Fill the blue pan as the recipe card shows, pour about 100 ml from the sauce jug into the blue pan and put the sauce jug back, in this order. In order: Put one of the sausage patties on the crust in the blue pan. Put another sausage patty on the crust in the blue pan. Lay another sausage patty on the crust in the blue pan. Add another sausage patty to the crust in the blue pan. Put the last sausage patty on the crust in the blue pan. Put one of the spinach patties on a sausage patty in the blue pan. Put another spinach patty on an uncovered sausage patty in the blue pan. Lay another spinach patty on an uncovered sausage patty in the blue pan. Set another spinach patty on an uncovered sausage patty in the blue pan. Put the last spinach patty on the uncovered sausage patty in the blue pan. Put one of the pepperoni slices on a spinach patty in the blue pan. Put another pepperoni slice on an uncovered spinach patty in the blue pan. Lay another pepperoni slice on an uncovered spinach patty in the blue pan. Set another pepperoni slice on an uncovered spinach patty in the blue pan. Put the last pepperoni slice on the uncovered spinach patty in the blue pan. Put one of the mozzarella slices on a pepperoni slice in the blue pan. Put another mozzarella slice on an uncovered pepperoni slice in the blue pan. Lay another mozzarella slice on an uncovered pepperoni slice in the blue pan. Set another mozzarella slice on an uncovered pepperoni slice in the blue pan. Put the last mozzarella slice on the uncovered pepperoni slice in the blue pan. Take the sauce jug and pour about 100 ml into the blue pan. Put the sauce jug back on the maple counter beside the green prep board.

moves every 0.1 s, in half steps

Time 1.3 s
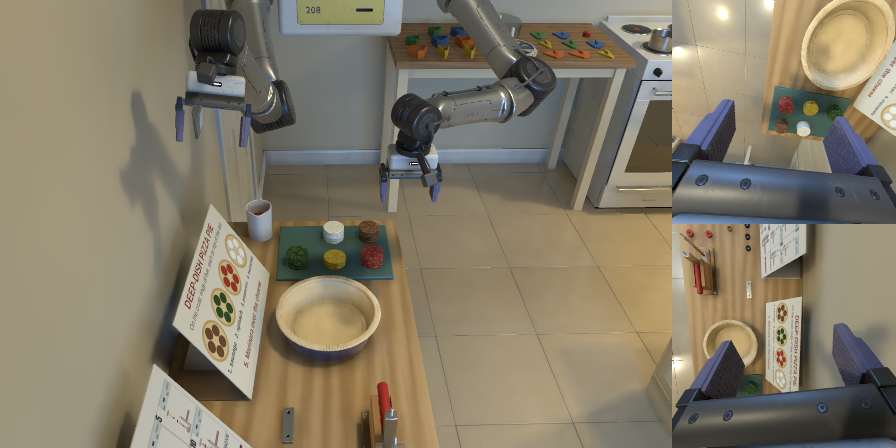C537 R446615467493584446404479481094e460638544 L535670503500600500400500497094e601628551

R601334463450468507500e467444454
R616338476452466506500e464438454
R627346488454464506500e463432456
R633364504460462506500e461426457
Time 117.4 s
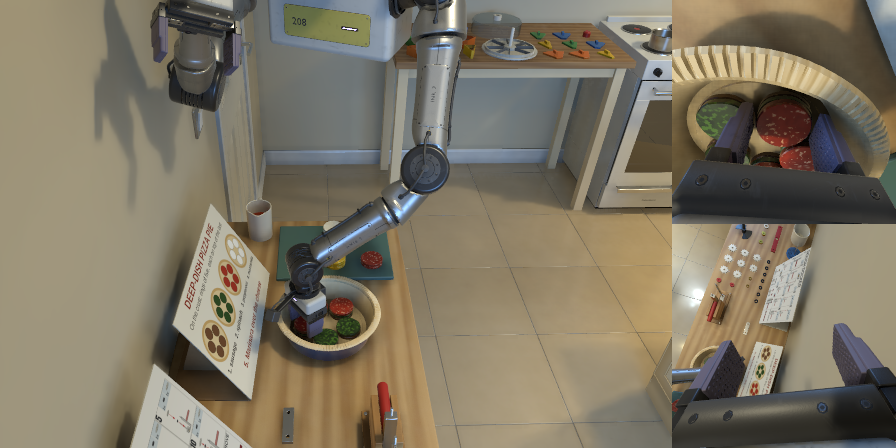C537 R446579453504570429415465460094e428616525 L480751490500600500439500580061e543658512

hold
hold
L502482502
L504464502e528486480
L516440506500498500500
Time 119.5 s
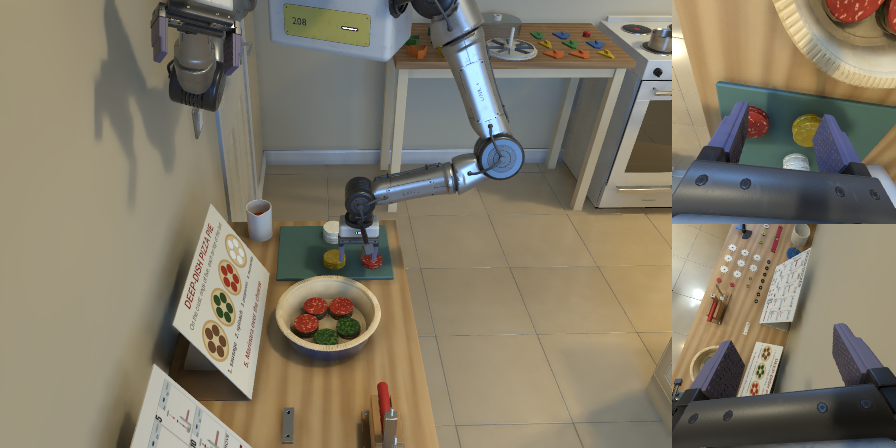C537 R446579453504570429415466460094e428616525 L512736536500600500400500496069e588662536

L540506564500466500500
L542520562500474500500
L536530560500484500500
L526528544500490500500
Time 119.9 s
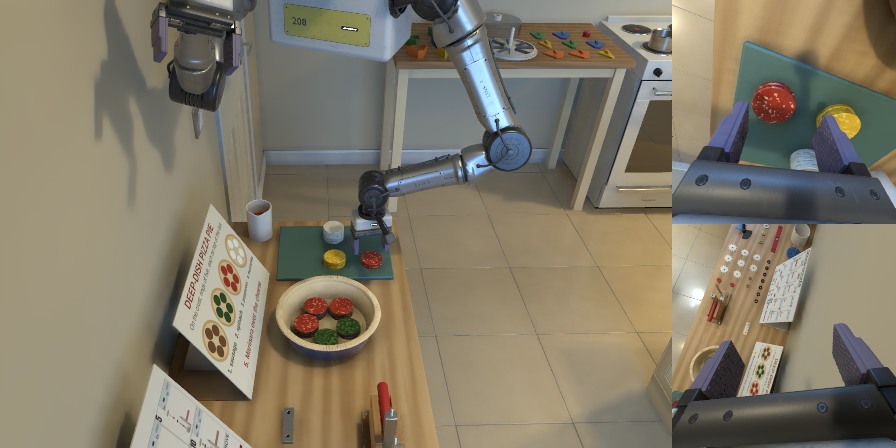C537 R446579454504570429415466460094e428616525 L521741549500600500402500479069e595662546

L516518526
L508510510
L504504504
L500500502
hold
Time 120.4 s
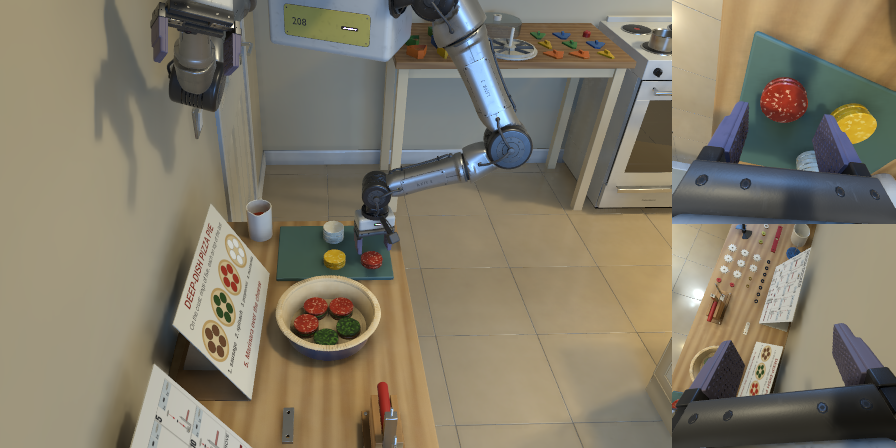C537 R446579453504570429415465460094e428616525 L522743551500600500402500478069e596662549

L500502500
L500516500
L500530502
L498540502e484510500
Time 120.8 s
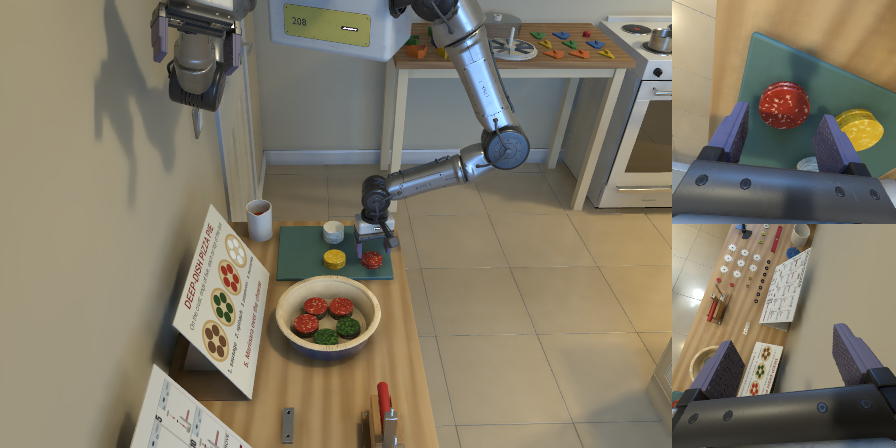C537 R446579454504570429415465460094e428616525 L522747551500600500402500478069e595662549

L500540502e482510500
L500532500e486508502
L500520502
hold
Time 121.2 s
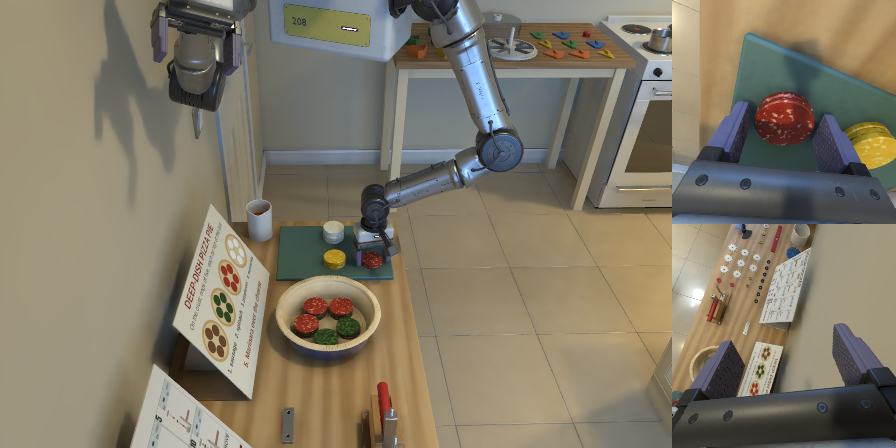C537 R446579454504570429415465460094e428616525 L522753552500600500402500478069e592664550

hold
L500500498500500500486
hold
hold
hold
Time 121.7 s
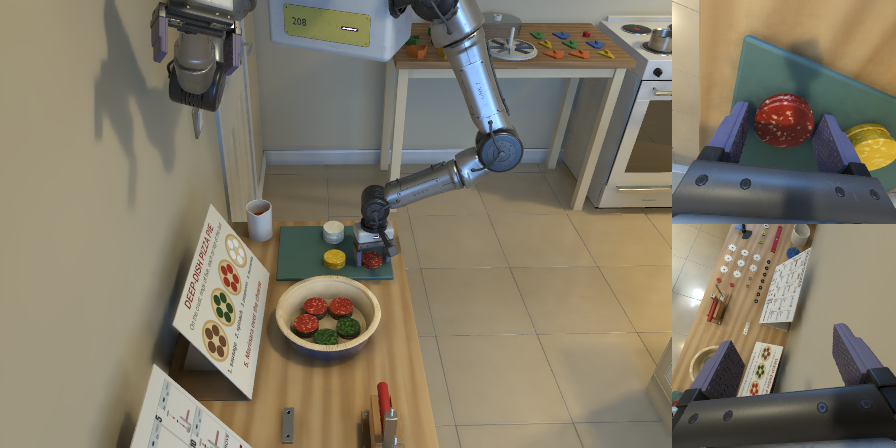C537 R446579453504570429415465460094e428616525 L522753551500600500402500478064e592664549

hold
hold
L500500500500500500493
hold
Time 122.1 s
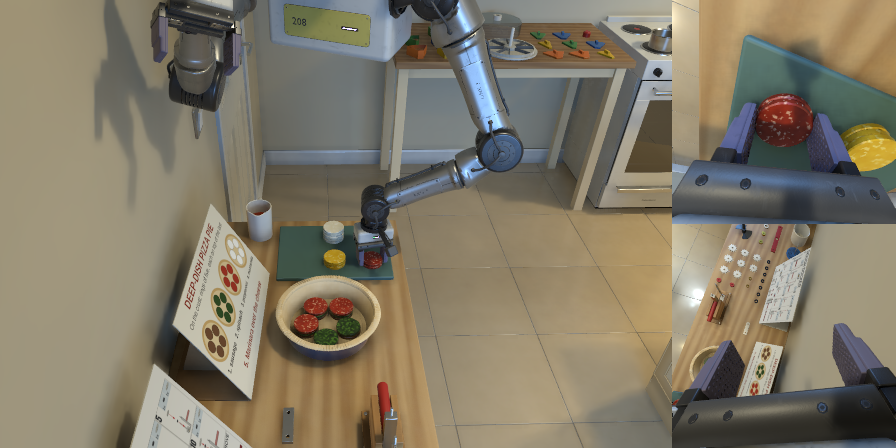C537 R446579453504570429415465460094e428616525 L522753551500600500402500478054e592664549

hold
hold
hold
L500482500500500500496
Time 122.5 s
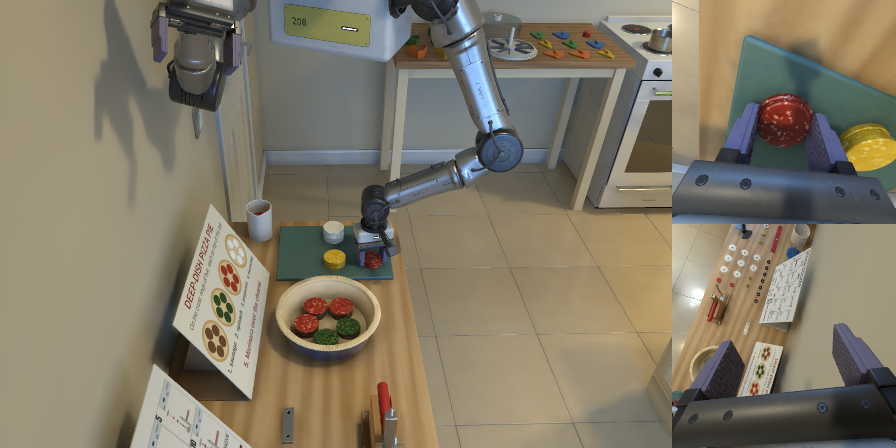C537 R446579453504570429415465460094e428616525 L522753551500600500402500478050e592664549

L498462496
L492438478
L482426458500498500496
L472438430500498500509e494490454
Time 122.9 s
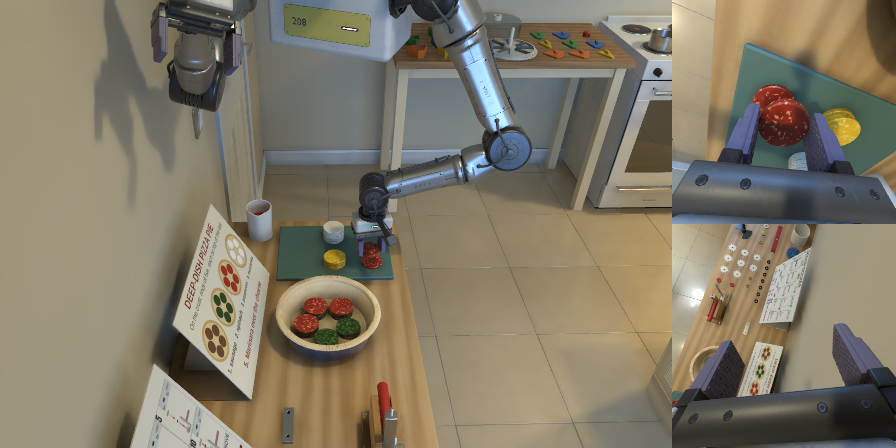C537 R446579454504570429415465460094e428616525 L520739545500600500403500477048e595662546

L464464410500498500500e476496444
L458484400500498500500e464502446
L472494436500498500500
hold
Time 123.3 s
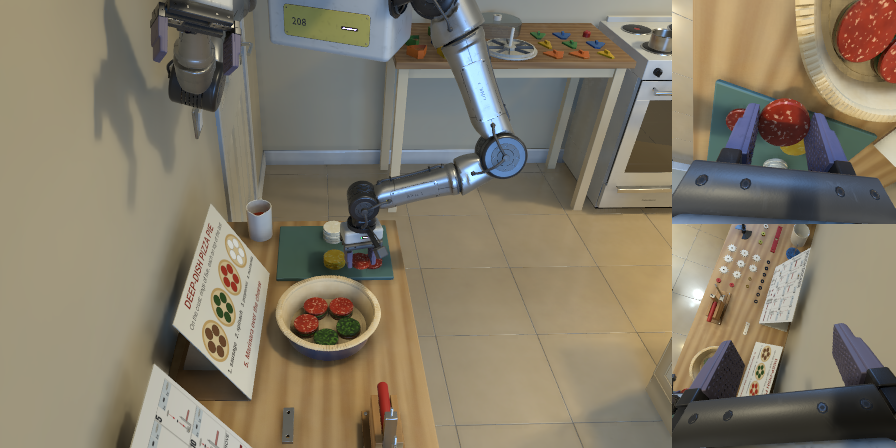C537 R446578453504570429415465460094e428616525 L513736529500600500403500476049e589662536

hold
hold
hold
L494500486
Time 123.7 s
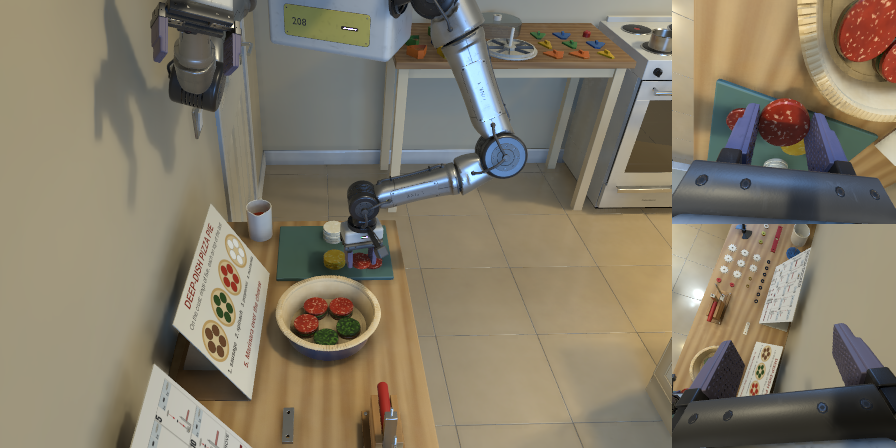C537 R446579454504570429415465460094e428616525 L513736530500600500403500476049e589662537

L486500466500498500500
L474500438
L466500420500498500500
L460500406500496500500
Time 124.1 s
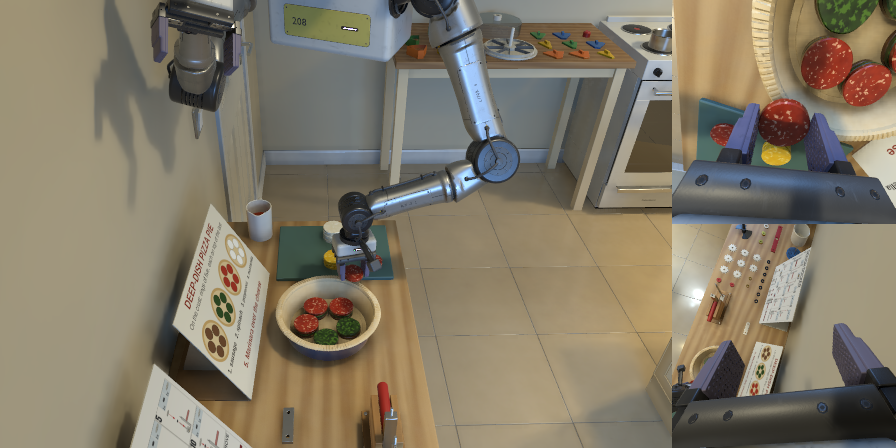C537 R446579454504570429415465460094e428616525 L507736516500600500403500474049e584662532

L460498402500496500500e448498452
L460498402500496500500e446494450
L460498402e442494454
L462500410500496500500e442494460
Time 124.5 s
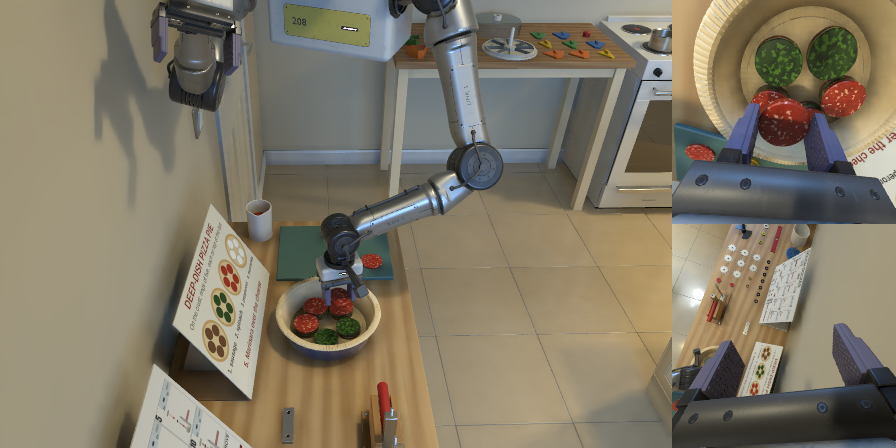C537 R446579453504570429415465460094e428616525 L498736495500600500404500472049e572662522

L468502420
L474506436
L478506450498498500500
L486508466
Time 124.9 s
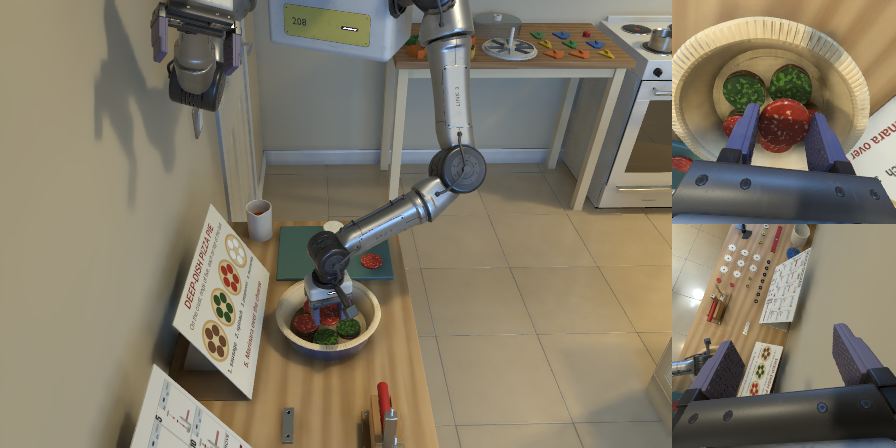C537 R446579453504570429415465460094e428616525 L493737482500600500405500470049e561660516

L492506478
L498504490
hold
hold
hold
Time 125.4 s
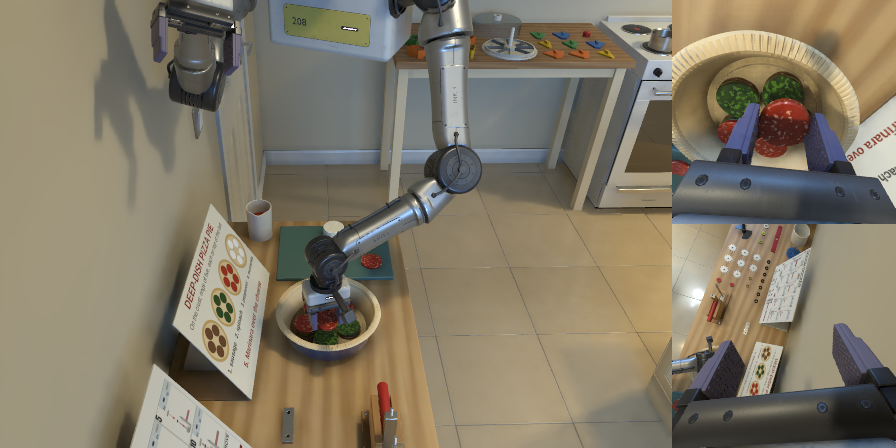C537 R446579453504570429415465460094e428616525 L492738480500600500405500470049e559660515

L500520500
L500542500
L498552502
L500548502
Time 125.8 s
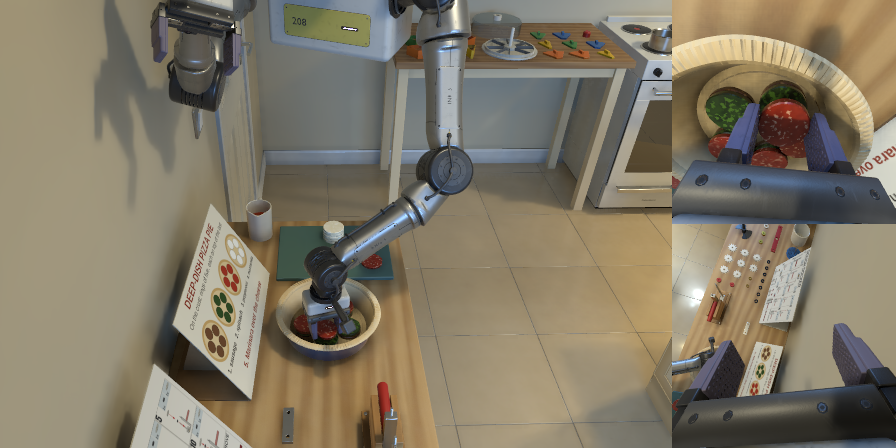C537 R446579454504570429415465460094e428616525 L492747480500600500405500470049e555661517

L500536500
L500522500500500500512
L500510498
hold
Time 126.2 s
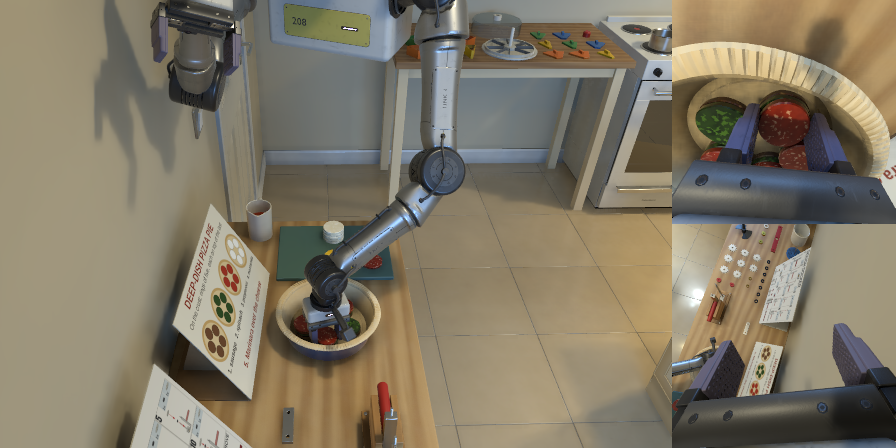C537 R446579453504570429415465460094e428616525 L492751480500600500405500470049e551662518

hold
hold
hold
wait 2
L500482502
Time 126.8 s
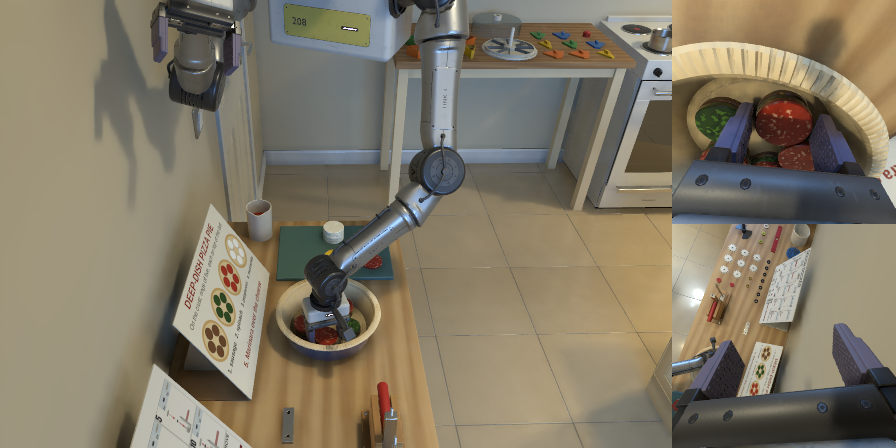C537 R446579453504570429415465460094e428616525 L492751480500600500405500470061e551662518

L502460508
L508438524e556492494
L514430544502500500508
L528450572502502500500
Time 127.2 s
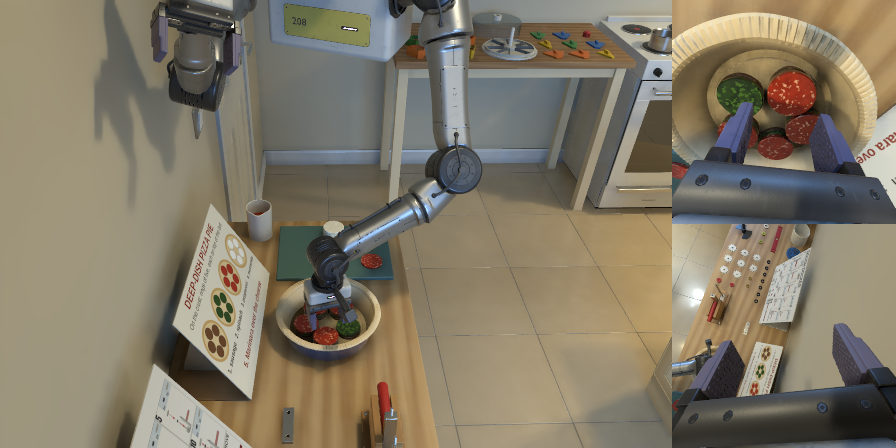C537 R446579453504570429415465460094e428616525 L493739485500600500405500470061e561661517

L538478594500504500500
L546496608500504500500
L544500606500504500500e566504544
L546502604502504500500e560500542
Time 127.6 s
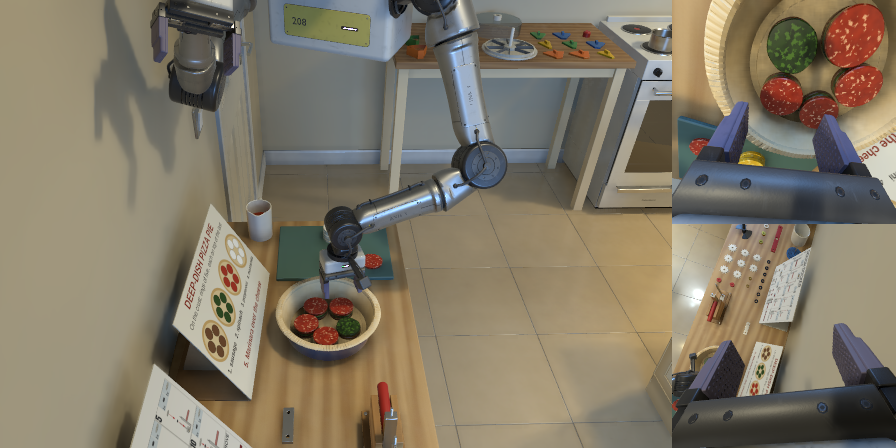C537 R446579454504570429415466460094e428616525 L502736506500600499404500473069e577662526

L544502604502504500500e556498544
L544502606500504500500e554498548
L544502606500504500500e550498548
L546506604502504500500e546496548
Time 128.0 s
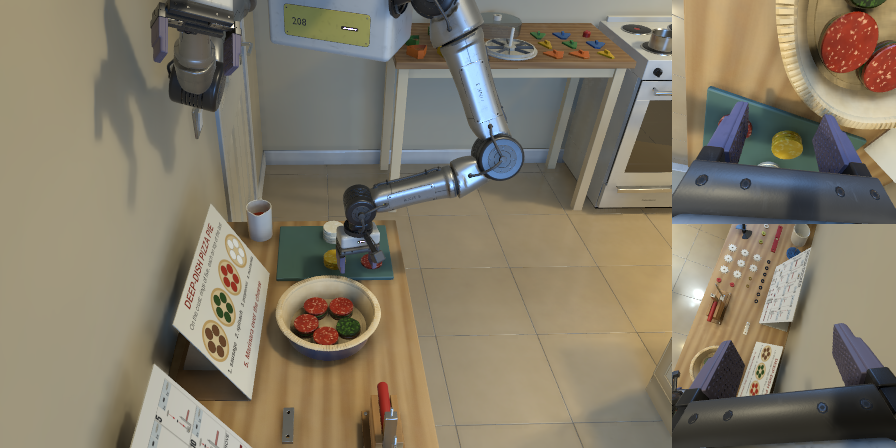C537 R446579454504570429415465460094e428616525 L512736528500600500403500476069e588662536

L544514598500504500500e540496550
L538528590e528500548
L530536576
L522532552
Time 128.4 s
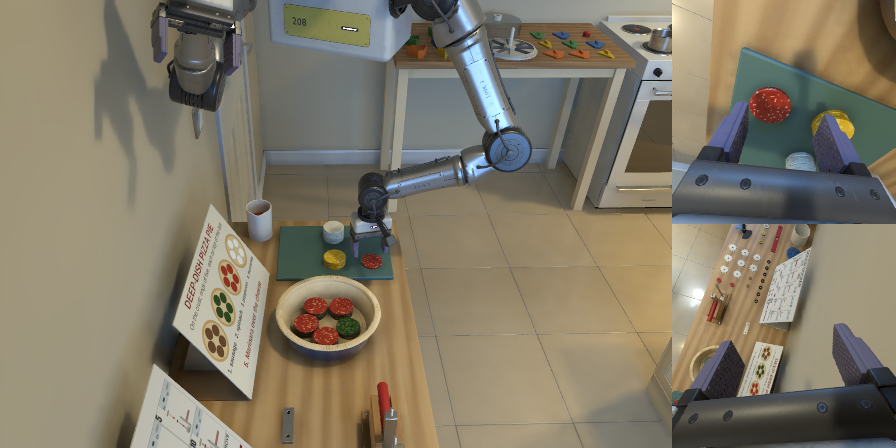C537 R446579454504570429415466460094e428616525 L520741547500600500403500477069e595662546

L514522532
L506512514
hold
L500500500
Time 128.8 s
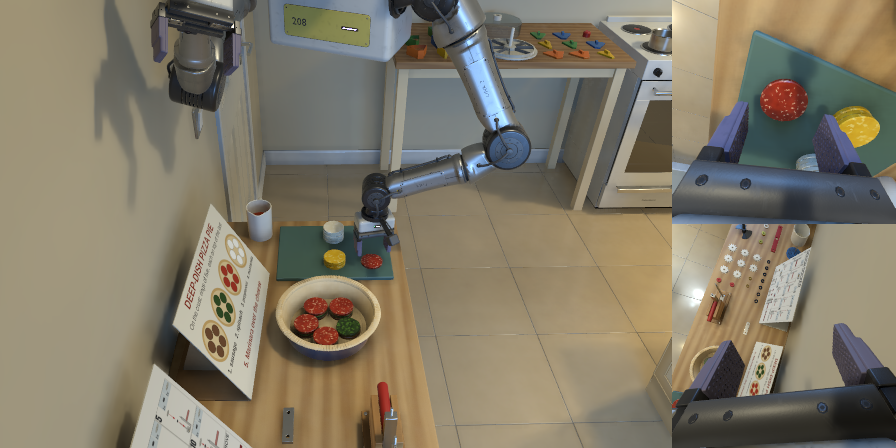C537 R446579453504570429415465460094e428616525 L522744551500600500403500477069e595662549

hold
L500502500
L500516500
L500532498
L500540498
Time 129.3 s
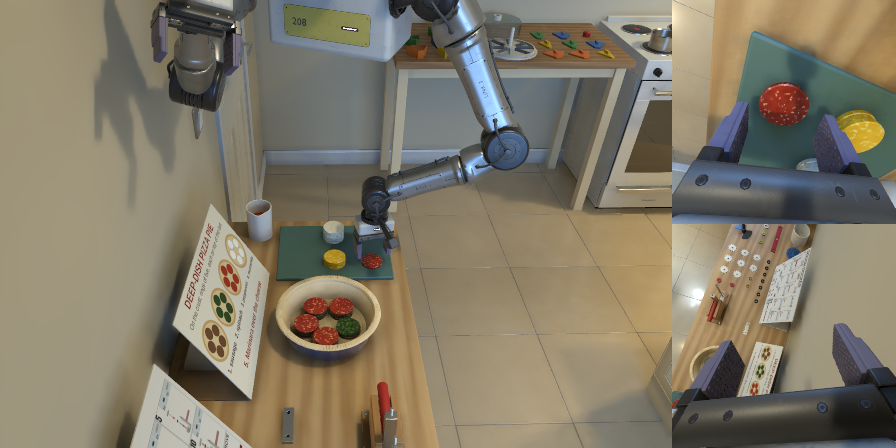C537 R446579453504570429415465460094e428616525 L522748551500600500403500477069e594663549

L502540498
L500530500
L500520500
hold
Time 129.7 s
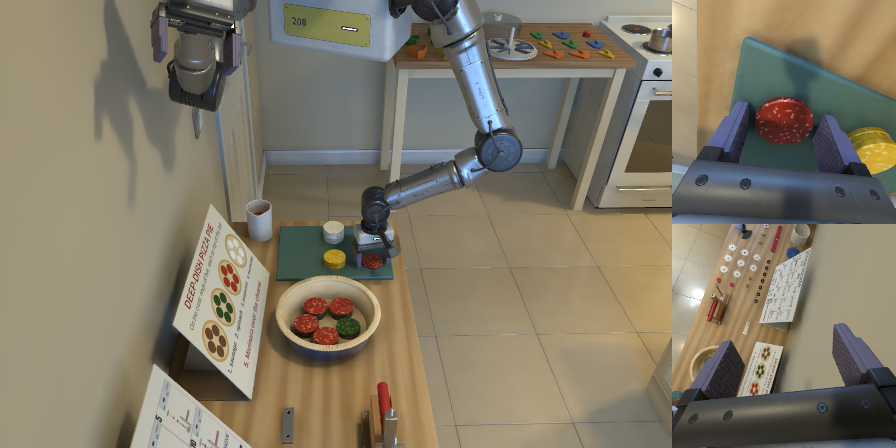C537 R446579454504570429415465460094e428616525 L522755551500600500403500477069e591665550

hold
L498500500
L500500500500502500485
L500500500
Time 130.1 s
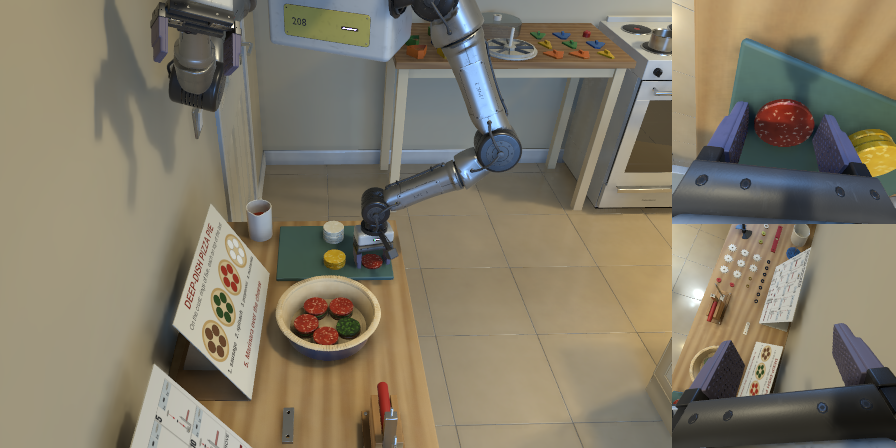C537 R446579453504570429415465460094e428616525 L522755551500600500402500478069e591665550

hold
hold
hold
hold
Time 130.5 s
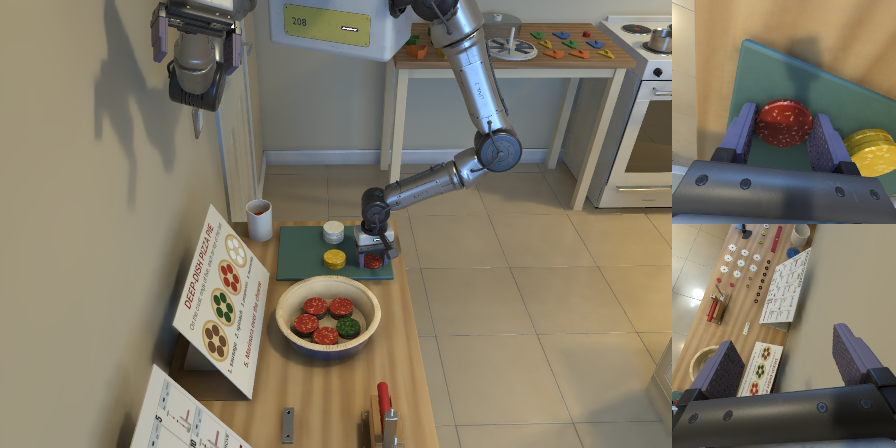C537 R446579453504570429415465460094e428616525 L522755551500600500402500478055e591665550

L500500500502498500495
hold
L500500500500500500500
hold
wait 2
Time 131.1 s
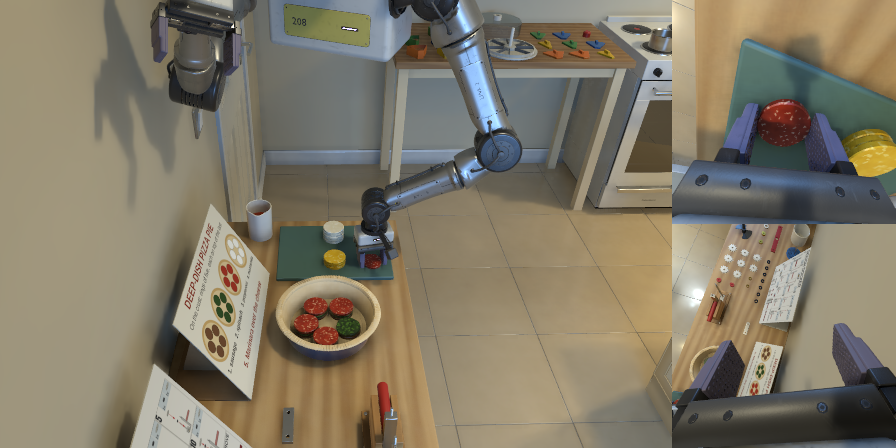C537 R446579453504570429415465460094e428616525 L522755551500600500402500478051e591665550

L500484500500500500496e506494492
L500462498e514490486
L496436482
L490420462500502500500
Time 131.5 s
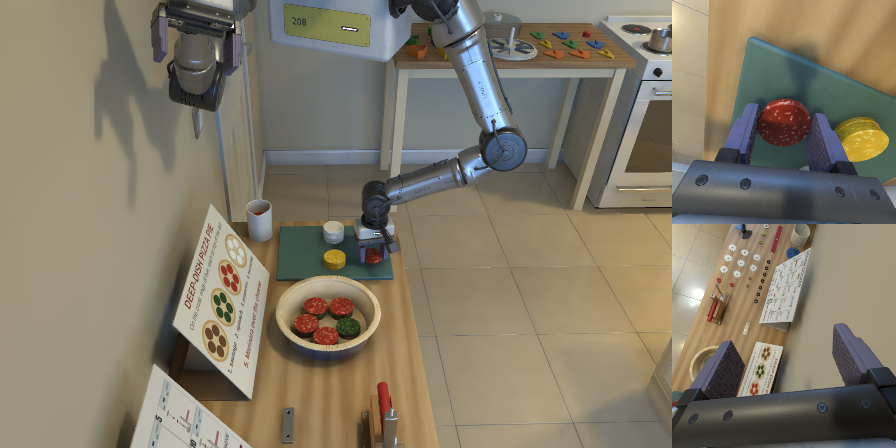C537 R446579454504570429415465460094e428616525 L522747550500600500402500478051e594663548

L482430432500510500500
L476452410500520498500
L470476396500528498500e474488426
L470492392500532500500e466488424
